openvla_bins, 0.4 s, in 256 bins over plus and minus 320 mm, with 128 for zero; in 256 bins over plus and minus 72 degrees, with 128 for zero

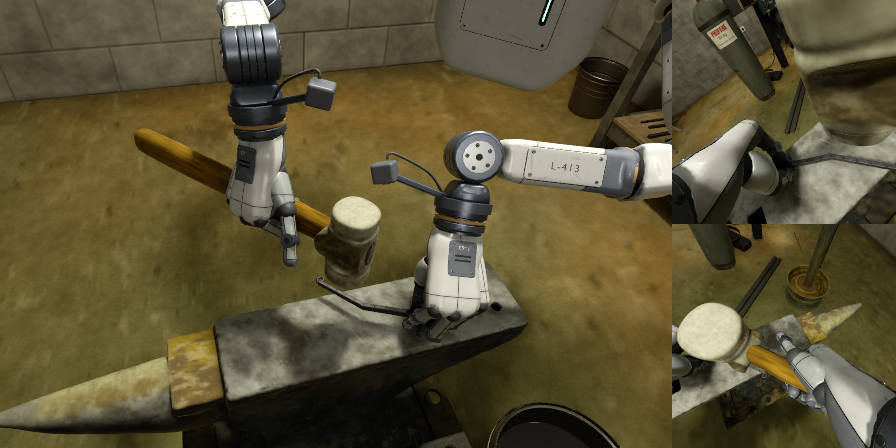R -45 8 623, 45 50 74, -51 82 -25, 0, tips 64 97 78, 21 32 76, 5 29 63, -11 29 57, -27 33 62. L 101 127 620, -24 66 71, -7 -74 67, 0, tips 14 -37 123, 23 -45 124, 6 -46 123, -10 -43 56, -22 -42 51. Camera 539, 6 -70 -71

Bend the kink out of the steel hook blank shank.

116 124 129 128 128 128 0 128 128 128 128 128 128 128 128 128 128 128 128 128 128 128 127 127 128 126 123 118 0 128 128 128 128 128 128 128 128 128 128 128 128 128 128 128
